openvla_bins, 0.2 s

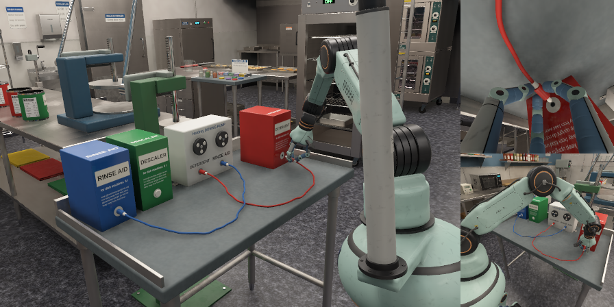R 265 19 1570, -23 82 52, -94 -33 12, 14, tips 0 -14 145, 16 9 146, -11 7 145. Base. Camera 576, -3 -95 -32

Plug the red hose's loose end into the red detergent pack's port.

123 127 133 126 137 133 1 128 128 128 128 128 128 128 128 128 128 128 128
